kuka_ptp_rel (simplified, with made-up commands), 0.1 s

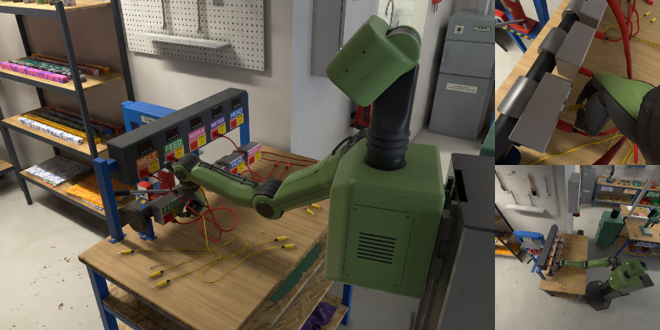R joints 45 16 56 -93 105, 657 -334 64, 37 36 -86, -27 -84 -47, 0, tips 10 36 105, 19 55 108, 7 46 62, -10 43 55. Torso joints 793. Base. Camera 51 640 855, 31 -83 -47, -94 -33 -3

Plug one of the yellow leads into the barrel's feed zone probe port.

GRIP(0.5)
